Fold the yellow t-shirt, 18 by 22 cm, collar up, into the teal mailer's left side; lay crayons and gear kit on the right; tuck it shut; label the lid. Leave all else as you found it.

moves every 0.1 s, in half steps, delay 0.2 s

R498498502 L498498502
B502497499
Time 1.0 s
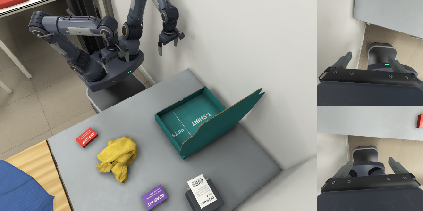C560 R445695420500600500425500434110e369646436 L511717472500600500425500434110e476647542

B507490496
L498500498 B513480492
B519470489
R497502495 B525462486
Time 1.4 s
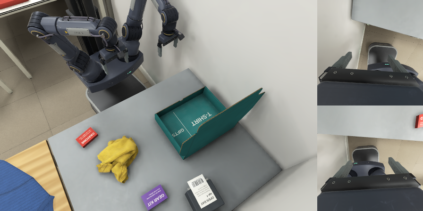C560 R444695418500600500425500434110e368646434 L510717469500600500425500434110e476647540

B529455483
B532449481
B534447480
B534446479
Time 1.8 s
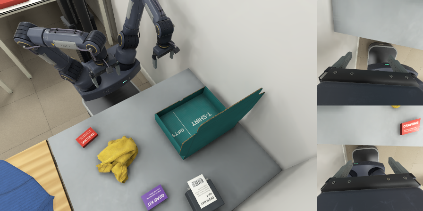C560 R434695395500600500422500438110e360646418 L502717443500600500422500438110e472647518

L500498502 B534446479
B532449481
B530453483
B526460485
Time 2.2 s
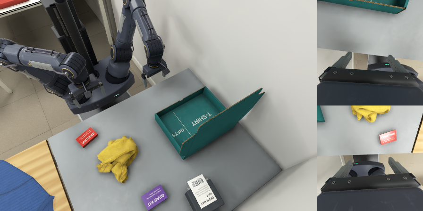C560 R419695367500600500418500443110e347646394 L490717411500600500418500443110e465647488

B521468487
B515478491
B508488495
hold
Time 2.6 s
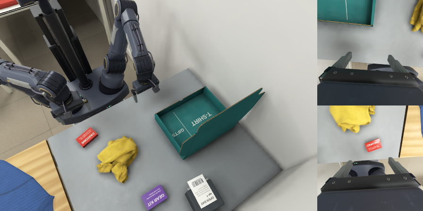C560 R407695348500600500416500446110e335646377 L480717388500600500416500446110e458647465

hold
hold
hold
hold
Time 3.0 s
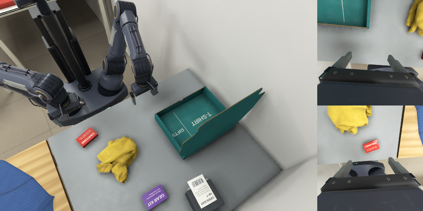C560 R406695346500600500415500447110e333646374 L479717387500600500415500447110e457647461

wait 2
R498496502 L498496502
R498488502e500490500 L498488502e500490500
R500476502e500476500 L500476502e500476498
R500464502e500464500 L500464500e500464498
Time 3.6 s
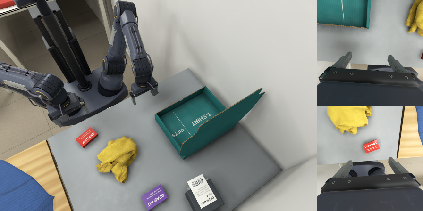C560 R406695346500600500415500447110e334646374 L479717386500600500415500447110e457647461

R500454502e502460498 L498454500e500460500
R498448500e502458498 L498448502e500458500
R498452500e502458500 L500450502e500458500
R498456502e500458500 L500456502e500458500
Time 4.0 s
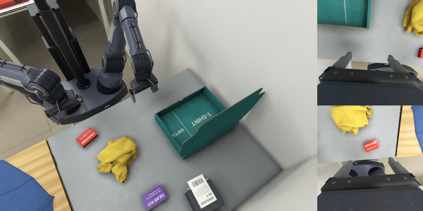C560 R406687346500600500415500447110e334639374 L479709386500600500415500447110e457640461

R500458502e500458500 L498458502e500458500
R500458502e500458500 L498458502e500458500
R500458502e500460500 L498458502e500460500
R498458502e500460500 L500458502e500460500
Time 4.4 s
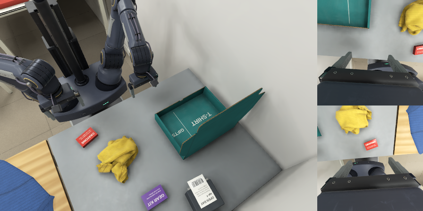C560 R406677346500600500415500447110e334630374 L479699386500600500415500447110e457631461

R498458502e500460500 L500458502e500458500
R498460502e500460500 L498460502e500460498
R498460502e500460500 L498460500e500460498
R498462502e500460500 L498462500e500460498
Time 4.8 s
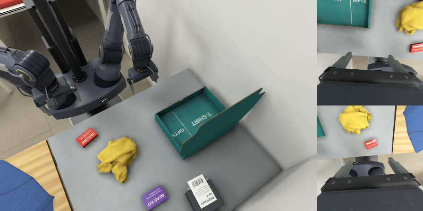C560 R406668346500600500415500447110e334621374 L479690386500600500415500447110e457622461

R500460502e500460500 L498460502e500460500
R500460502e500460500 L500460502e500460500
R498466502e500460500 L500466502e500460498
R498480502e498468500 L498480502e502468498
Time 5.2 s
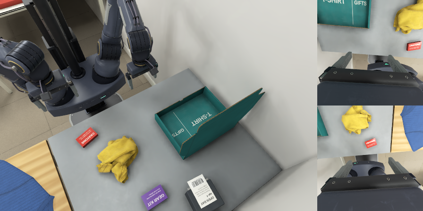C560 R406660346500600500415500447110e334612374 L479682386500600500415500447110e457613461

hold
hold
hold
R498496502
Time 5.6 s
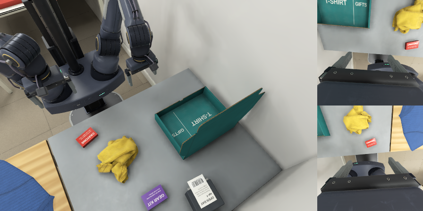C560 R406655346500600500415500447110e334606374 L479677386500600500415500447110e457607460

L500496502
R505506495500500500496
R523530474498500500500
R540552456496500497491
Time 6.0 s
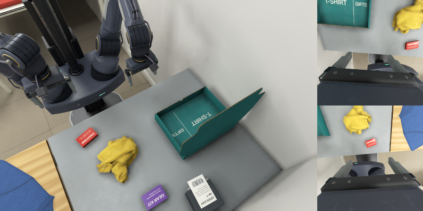C560 R406655346500600500415500447110e334606374 L479677386500600500415500447110e457607461

R548562450496500497500
R548562450496500497496 L498498502
R548562450496500497500
R548562448494500497495
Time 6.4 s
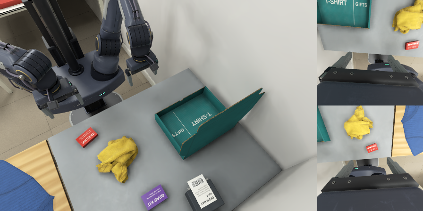C560 R414665338501600499415500447101e341607369 L479677386500600500415500447110e457607461

R548562448494500497500
R548562450496500497496
R546560447497500495500
R546560449495500495495
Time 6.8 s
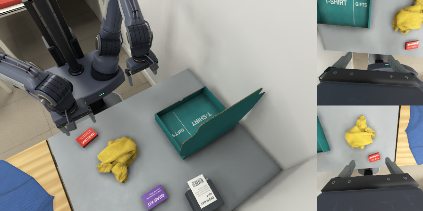C560 R425679326502600496415500447092e352610361 L479677386500600500415500447110e457607461

R548560450494500497500
R548560450494500497496
R548560450
R548562448496500497495
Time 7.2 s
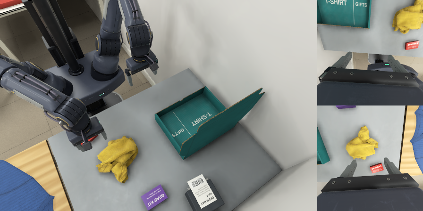C560 R435693315504600493415500447083e364617353 L479677386500600500415500447110e457607461

R546562447494500497500
R546560449494500497496
R548560450495500495500
R543554455
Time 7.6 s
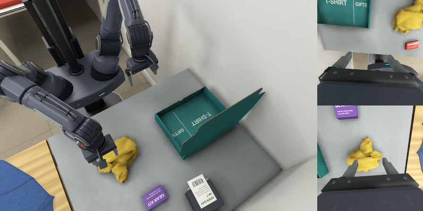C560 R446707303505599491415500447074e376627346 L479677386500600500415500447110e457607461

R523530476
hold
R498496502
hold
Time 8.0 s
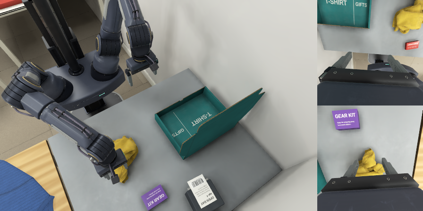C560 R454718295507599489415500447070e385638341 L479677386500600500415500447110e457607461

hold
hold
R498496502
hold
hold
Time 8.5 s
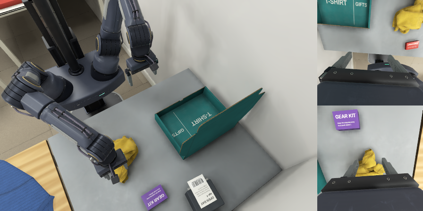C560 R454717295507599488415500447070e385638341 L479677386500600500415500447110e457607461

R498540502506500503500
R498580502513500508500
R498600500516500511500
R498590500515500509500
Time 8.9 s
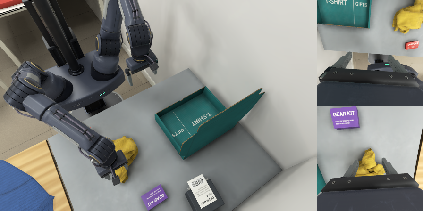C560 R454723295506599492415500447070e386639340 L479677387500600500415500447110e457607461

R498566502
R498536502
R498522502500500500500
R498522502
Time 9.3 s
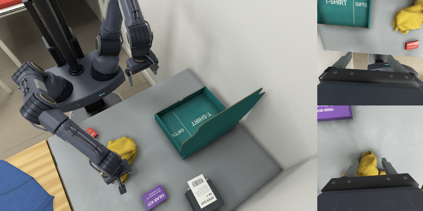C560 R454740295500600500415500447070e392653335 L479677386500600500415500447110e457607461

R498522500
R498520500
R500512502
hold
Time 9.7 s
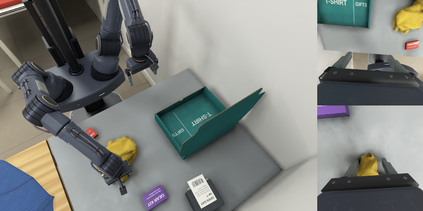C560 R454745294500600500415500447070e393656334 L479677386500600500415500447110e457607461

hold
R498498500
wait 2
R498502502
R498504502
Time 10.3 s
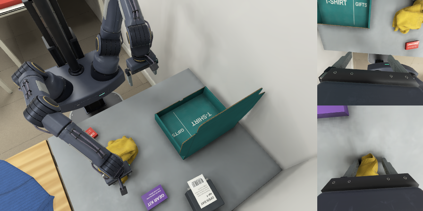C560 R454746294500600500415500447070e394657334 L479677386500600500415500447110e457607461

R498506502
R498506502
R498504502
hold
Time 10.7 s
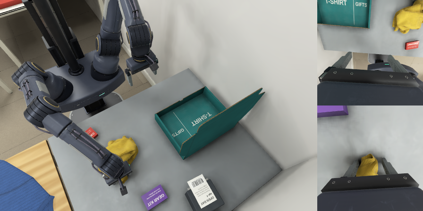C560 R454748295500600500415500447070e394657334 L479677386500600500415500447110e457607461

hold
R498502502500500500486
hold
hold
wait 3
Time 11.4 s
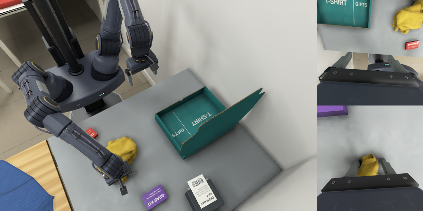C560 R454748294500600500415500447058e394658334 L479677386500600500415500447110e457607461

R498502502500500500490
R498502502500500500490
R498502500500500500494
hold
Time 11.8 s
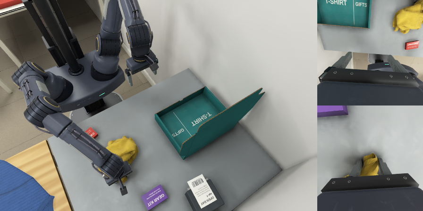C560 R454748295500600500415500447046e394658334 L479677386500600500415500447110e457607461

hold
hold
R498502502500500500490
R498500502500500500490
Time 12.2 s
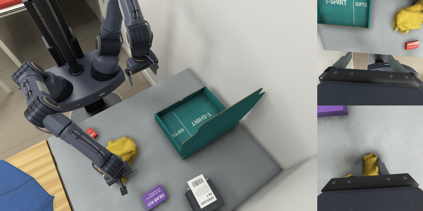C560 R454748294500600500415500447041e394658334 L479677386500600500415500447110e457607461

R498500502500500500495
hold
hold
hold
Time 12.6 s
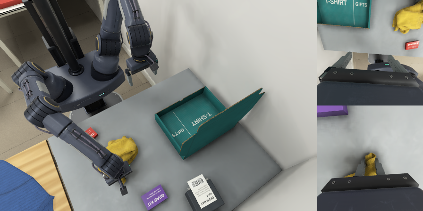C560 R454748295500600500415500447027e394658334 L479677386500600500415500447110e457607461

R498500500500500500490
R498500500500500500490
R498500500500500500495
hold
hold
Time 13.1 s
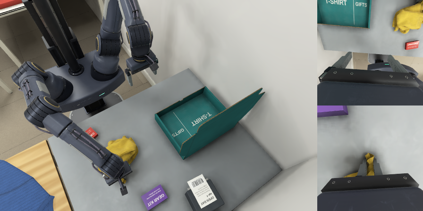C560 R454748295500600500415500447018e394658334 L479677386500600500415500447110e457607461

R498500502500500500493
R498500502500500500493
hold
hold
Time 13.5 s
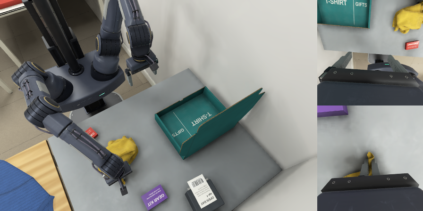C560 R454748295500600500415500447007e394658334 L479677386500600500415500447110e457607461

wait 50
R497474506498500498500 L495488493492506499500
R496450509496500497500 L492476486484514499495
R496436509494500497500 L488470486482516499500
R494440511494500497500 L491472484482516499493
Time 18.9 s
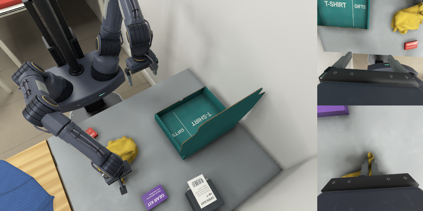C560 R454744295501600499415500447007e393656334 L479675385500600496414498450110e457607462

R494442509494500497500 L491474482482516499500
R496440511494500497500 L489474482482516499500
R496440511496500497500e480464511 L491472484482516499497
R496440511496500497500e478466510 L490472486482514501494
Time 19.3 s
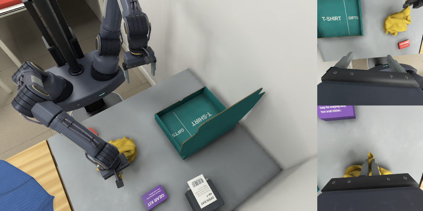C560 R453731297503600495415500447007e389645338 L477670381499599483408493461103e455607466

R493432515493500495500e474456520 L491472484482514501500
R492426523491500494500e470448529 L489472484482516499500
R490420525489500494500e466444532 L489470484482516499500
R491422525489500492500 L488472486482516499496
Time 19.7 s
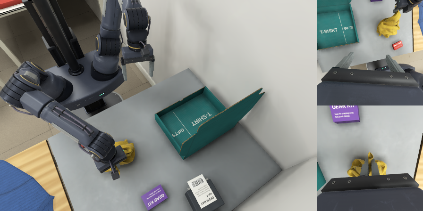C560 R452718300506599490416500446007e385636341 L476664378497595470404488473097e454607470

R492422523489500492500 L491472484482516499500
R490422523489500494500 L491472484482516499497
R490422525489500494500 L489472484480514498500
R491424525491500494500 L488472486482514499500
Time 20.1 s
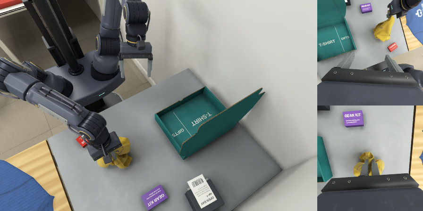C560 R451701305512598482416500447007e377625348 L474658374493590458402486487090e453608473

R490420523489500494500 L488470486482516501500
R490420523489500492500 L489470484482516501495
R490422525489500492500 L489470484482516499500
R490422525489500494500 L488470486482516499500
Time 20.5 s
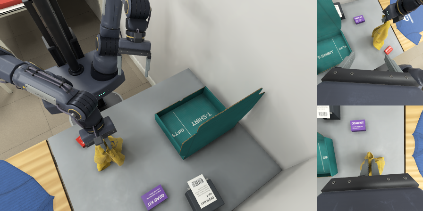C560 R449684310516595474416500446007e370616356 L472652371488584447401485500086e452608475

R491418519487500494500 L488470486482516499500
R491416515485500491500 L488470486482514499495
R491418515486500489500 L488472486482514499500
R491418515486500489500 L488470488482516499500
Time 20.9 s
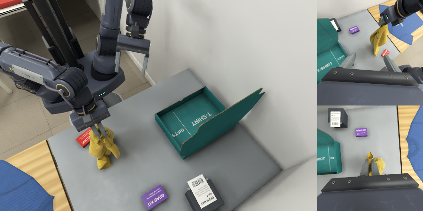C560 R447667315522591465416500446007e362611363 L470645367481576438402487514081e452608476

R490416512485500491500 L488470486482516499500
R490416512485500491500 L488470486482516501495
R489416514485500491500 L488470486482516501500
R489414514485500491500 L488470488480516498500
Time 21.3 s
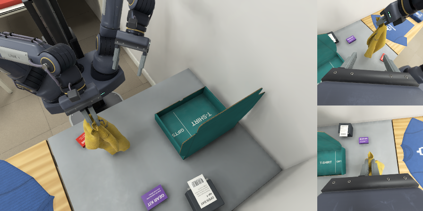C560 R446649317528585455416500446007e356607368 L468639364474567431404491527076e452608476

R491416515486500489500 L486470487480514498500
R489416514486500489500 L488470488482514499495
R489416514483500491500 L488470488482516499500
R489422514485500491500 L488472488484516499500
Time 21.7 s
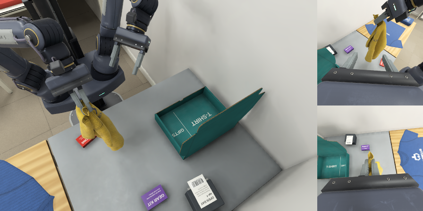C560 R444631320534577447416500446007e352606373 L465633361466557425408496539071e452608475

R494452509491500494500 L491482492490508500500
R495482503
R498498502
hold
